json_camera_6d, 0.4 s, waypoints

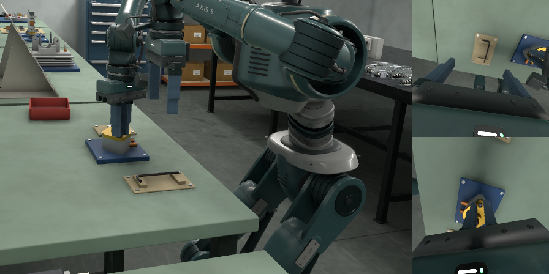R -195 -15 1223, -7 96 29, -62 18 -77, 16. L -84 -72 1040, -7 96 29, -37 -29 88, 110. Base. Camera 417, 7 -96 -29
{"right": {"position": [-0.195, -0.015, 1.223], "rotation": [0.784, 0.229, -0.577, -0.617, 0.185, -0.765], "gripper": 0.016}, "left": {"position": [-0.084, -0.072, 1.040], "rotation": [-0.926, 0.048, -0.375, -0.372, -0.291, 0.881], "gripper": 0.110}, "base": [0.000, 0.000, 0.000]}

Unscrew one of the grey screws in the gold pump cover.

{"right": {"position": [-0.195, -0.015, 1.223], "rotation": [0.313, 0.294, -0.903, -0.947, 0.027, -0.320], "gripper": 0.000}, "left": {"position": [-0.084, -0.072, 1.041], "rotation": [-0.929, 0.051, -0.367, -0.365, -0.300, 0.881], "gripper": 0.110}, "base": [0.000, 0.000, 0.000]}
